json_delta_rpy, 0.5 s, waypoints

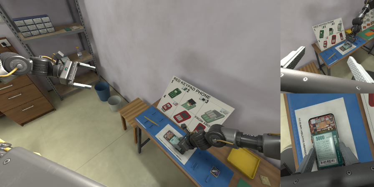R 503 -108 24, 21 36 -91, 86 -50 0, 61. L 497 415 424, 43 -82 -38, -90 -35 -26, 110. Camera 127 26 775, 68 23 -70, 32 -95 0

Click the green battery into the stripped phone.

{"right": {"position": {"x": -0.7, "y": 0.3, "z": -0.3}, "grip": 0.69}, "left": {"position": {"x": 0.3, "y": 0.1, "z": -0.2}}}
